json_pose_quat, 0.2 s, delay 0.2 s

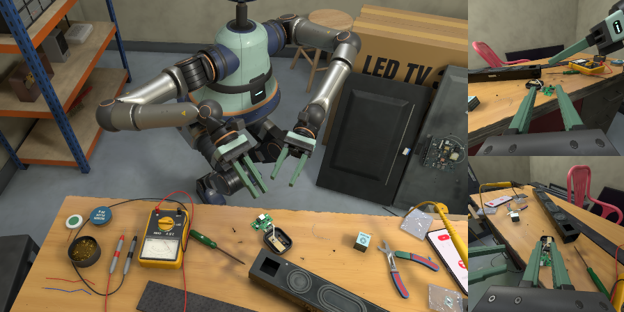R 522 -367 844, 87 -4 -49, -5 -100 0, 17. L 515 -270 806, 37 -91 -18, -93 -38 0, 40. Camera 868 -744 1521, -51 44 -74, 65 76 0
{"right": {"position": [0.522, -0.367, 0.844], "rotation": [0.014, 0.862, -0.020, 0.507], "gripper": 0.017}, "left": {"position": [0.515, -0.270, 0.806], "rotation": [0.357, 0.639, -0.428, 0.530], "gripper": 0.040}}

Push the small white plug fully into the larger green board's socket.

{"left": {"position": [0.515, -0.270, 0.808], "rotation": [0.360, 0.635, -0.430, 0.532]}}
